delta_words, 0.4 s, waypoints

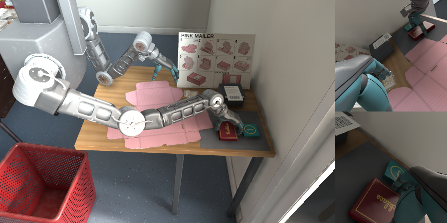R 304 843 753, 0 100 -1, 100 0 -4, 79, tips 15 -2 124, 21 92 126, 4 92 125, -12 93 122. L 3 725 978, 0 100 0, -100 0 3, 96, tips 15 12 123, 21 -106 124, 4 -106 125, -13 -107 122. Base. Camera 861, 2 70 72, 100 -2 0

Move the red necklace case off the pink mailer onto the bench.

R down 1 tipaway 0 open 17t500491499i500508501m500511501r500510500 L right 0
